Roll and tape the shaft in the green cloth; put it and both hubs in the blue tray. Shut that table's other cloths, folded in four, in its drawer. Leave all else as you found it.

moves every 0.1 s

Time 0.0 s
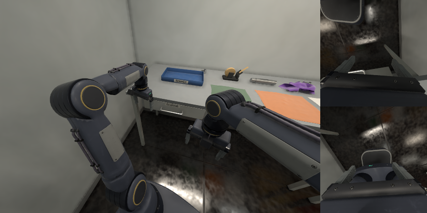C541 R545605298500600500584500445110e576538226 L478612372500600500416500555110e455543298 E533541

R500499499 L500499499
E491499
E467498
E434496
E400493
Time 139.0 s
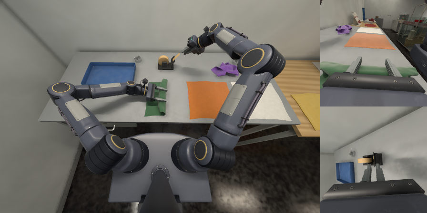C564 R543623411444574537580560500013e582561313 L514649340597524492492500400070e394603310 E500563

L490499500
L489499501
L489499500
L489499500
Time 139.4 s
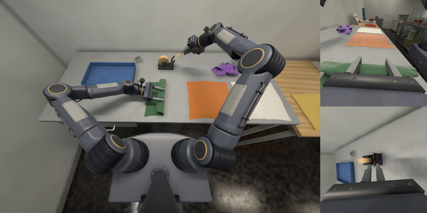C564 R543623411444574537580560500013e582561313 L510648340597524492491500400070e392601308 E500563

L490499500
L490500500
L492500500
L495500500
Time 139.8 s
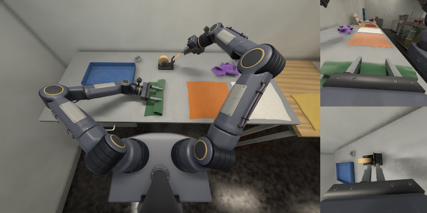C564 R543623411444574537580560500013e582561313 L506648341597524492492500400070e390600306 E500563

hold
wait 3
L500500499
L500499499
L500498499
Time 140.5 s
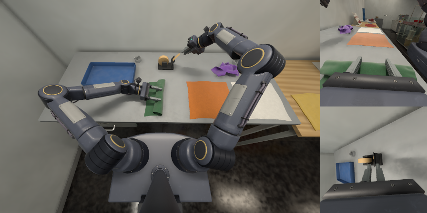C564 R543623411444574537580560500013e582561313 L505648341597524492492500400070e390600305 E500563

L501497499
L502496499
L502496498
L504495498
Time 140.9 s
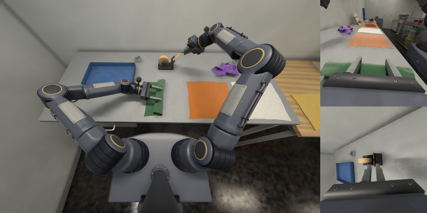C564 R543623411444574537580560500013e582561313 L506646341597524492492500400070e390599305 E500563

L507495498
L512497498
L516501498
L520503498
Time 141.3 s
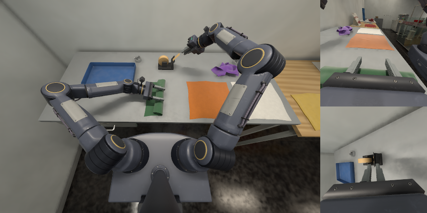C564 R543623411444574537580560500013e582561313 L511646340597524492491500400070e393599308 E500563

L521505498
L518504497
L513503497
L507501498
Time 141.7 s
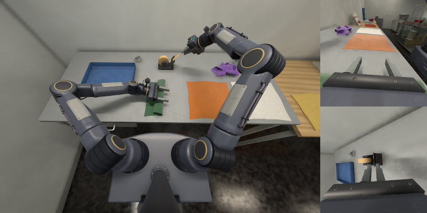C564 R543623411444574537580560500013e582561313 L518648339597524492492500400070e397602312 E500563

hold
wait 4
L499499500
hold
L499500499
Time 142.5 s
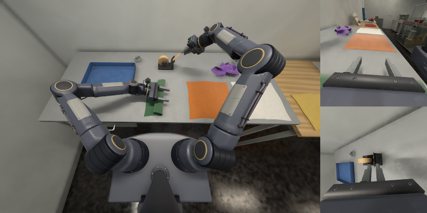C564 R543623411444574537580560500013e582561313 L518648340597524492492500400070e397602313 E500563

hold
hold
L499501499
L498504499
L497505499
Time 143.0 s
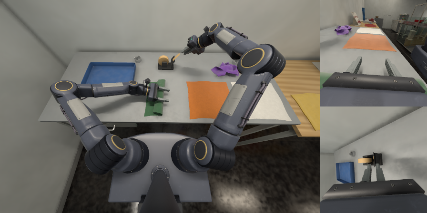C564 R543623411444574537580560500013e582561313 L518649340597524492492500400070e397602313 E500563

L497505499
L498504499
L499503500
L499502500
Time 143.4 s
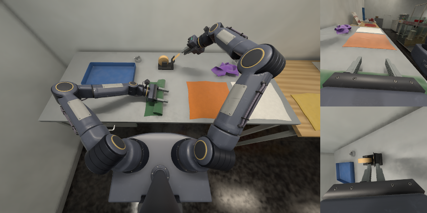C564 R543623411444574537580560500013e582561313 L517650340597524492491500400070e396604312 E500563

hold
hold
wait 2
L496501500
L493501500
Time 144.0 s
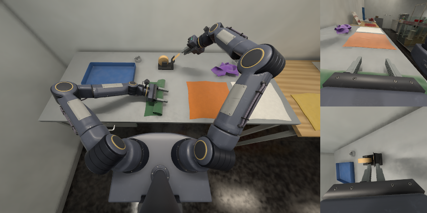C564 R543623411444574537580560500013e582561313 L516650340597525492491500400070e396603312 E500563

L490500500
L489500500
L489500500
L489500500
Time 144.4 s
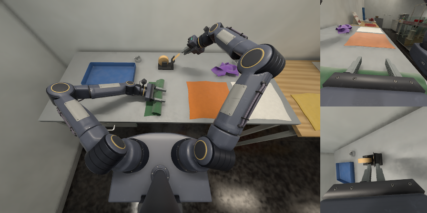C564 R543623411444574537580560500013e582561313 L512650340597525492491500400070e394602310 E500563

L489500500e494502494
L489500500e494502494
L489500500e493501493
L489500500
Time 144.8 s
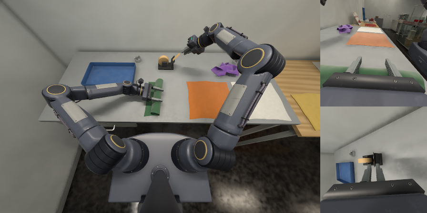C564 R543623411444574537580560500013e582561313 L508649340597524492492500400070e391601307 E500563

L489500500
L489500500
L489500500
L489500500
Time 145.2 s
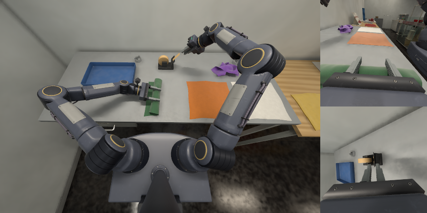C564 R543622411444574537580560500013e582561313 L503648341597524492491500400070e389600305 E500563

L489500501
L489500501
L489500500
L489500500
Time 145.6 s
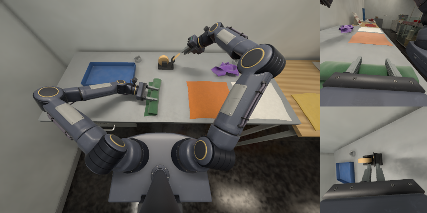C564 R543622411444574537580560500013e582561313 L499648341597524492491500400070e388599302 E500563

L489500501
L489500501
L489499500
L489499500
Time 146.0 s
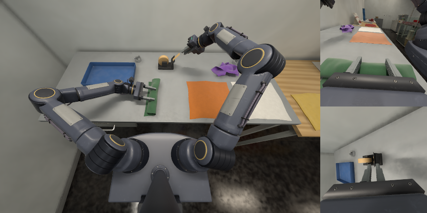C564 R543622411444574537580560500013e582561313 L495647341597524492492500400070e386598300 E500563

L490499500
L492499500
L495499500
hold
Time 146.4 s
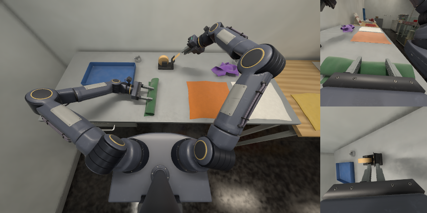C564 R543622411444574537580560500013e582561313 L492647342597524492492500400070e385597298 E500563

L500500499
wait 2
L501499499
hold
L501498499
L501497499
L501497499
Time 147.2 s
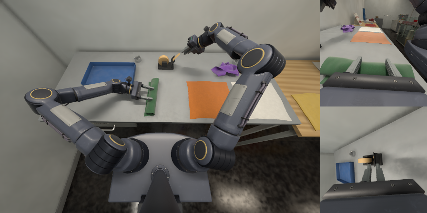C564 R543622411444574537580560500013e582561313 L492647342597524492492500400070e385596298 E500563

L502497499
L503496499
L505495498
L507496498
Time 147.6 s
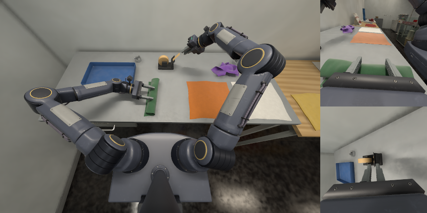C564 R543622411444574537580560500013e582561313 L494645342597524492491500400070e386596298 E500563

L509497498
L513500498
L516502498
L519504498
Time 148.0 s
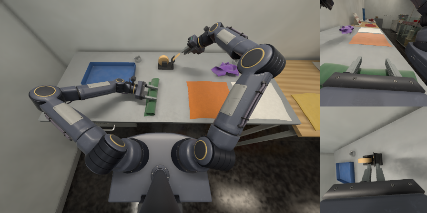C564 R543622411444574537580560500013e582561313 L499646341597524492491500400070e387596301 E500563

L519504497
L516504497
L511502498e505508507
hold
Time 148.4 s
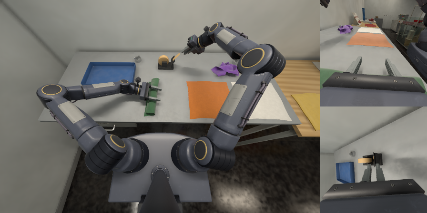C564 R543622411444574537580560500013e582561313 L505647341597524492491500400070e390599305 E500563

L502500499
L500500499
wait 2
L500502499
L500505499
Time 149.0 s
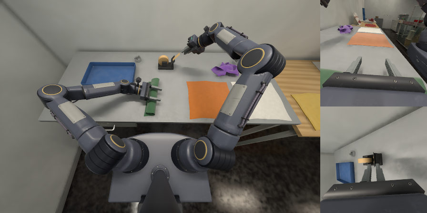C564 R543622411444574537580560500013e582561313 L505647341597524492492500400070e390600305 E500563

L500506499
L500505499
L500504499
L500503499
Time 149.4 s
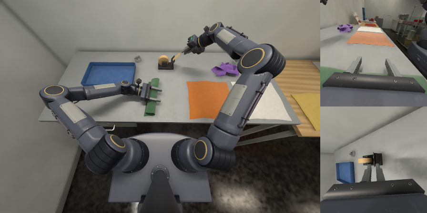C564 R543622411444574537580560500013e582561313 L505650341597524492492500400070e390601306 E500563

hold
hold
hold
L496500500
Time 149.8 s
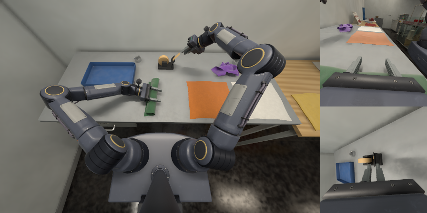C564 R543622411444574537580560500013e582561313 L505650341597525492491500400070e390601306 E500563

L493499500
L490499500
L489499500
L489499500
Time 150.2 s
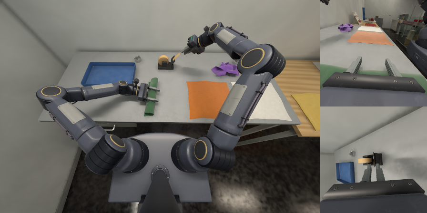C564 R543622411444574537580560500013e582561313 L501650341597525492491500400070e389600304 E500563

L489499500
L489499501
L489499501
L489499500
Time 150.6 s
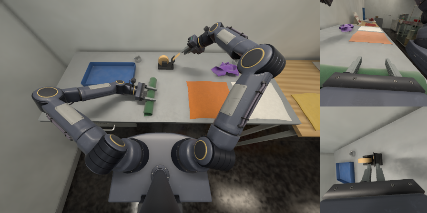C564 R543622411444574537580560500013e582561313 L497649341597525492491500400070e387599302 E500563

L489499500
L489499500
L489499500
L488499500
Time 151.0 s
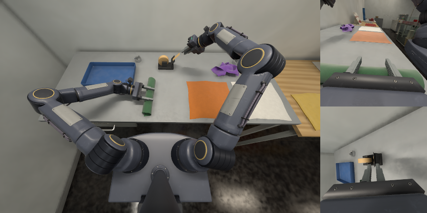C564 R543622411444574537580560500013e582561313 L492649342597524492492500400070e386598299 E500563

L488499500
L489499500
L489499501e496502495
L489499500
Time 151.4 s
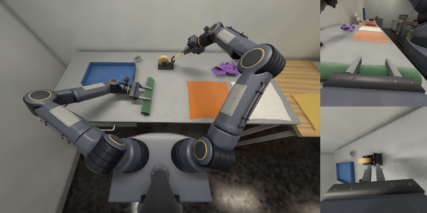C564 R543622411444574537580560500013e582561313 L488648342597524492492500400070e384597297 E500563

L489499500
L490499500
L490499500
L490498500
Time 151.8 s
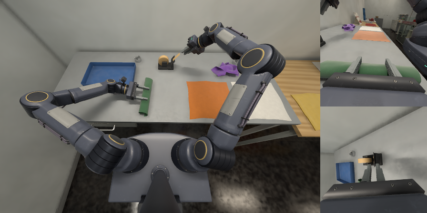C564 R543623411444574537580560500013e582561313 L483648342597524492492500400070e383597294 E500563

L490497500
L491498500
L492498500
hold
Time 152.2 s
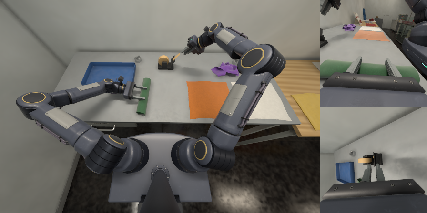C564 R543623411444574537580560500013e582561313 L480647343597524492492500400070e382595292 E500563

L499499499
hold
hold
R498502501500500501511
R496505504499500502500
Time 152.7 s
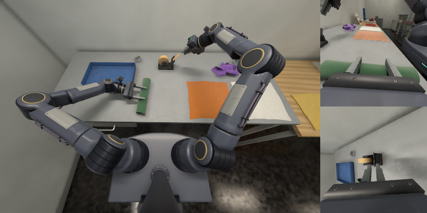C564 R542623411444574537580560500013e582561313 L480647343597524492492500400070e382595292 E500563

R494509507499499502500
R492510508499499502500
R491511508499499503500
R492510508499499503500
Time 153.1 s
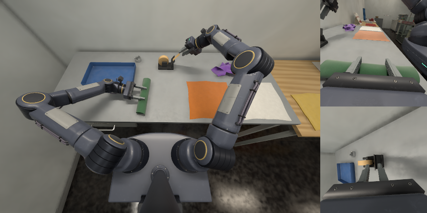C564 R539627415441573535578563500024e581566318 L480648343597524492492500400070e382595292 E500563

R494509506
R494507504
R495505503 L500499499
R495505503
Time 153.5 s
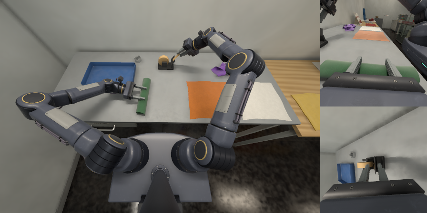C564 R537631417440572534577564500024e579570321 L480647343597524492492500400070e382595292 E500563

R496505502
R496505501
hold
hold
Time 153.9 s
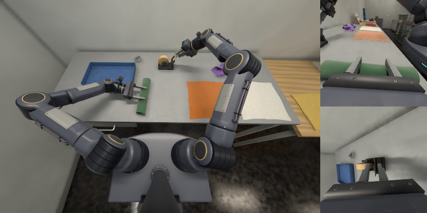C564 R535633418440572534577564500024e578572322 L480647343597524492492500400070e382595292 E500563

hold
hold
R500499499500500500476
hold
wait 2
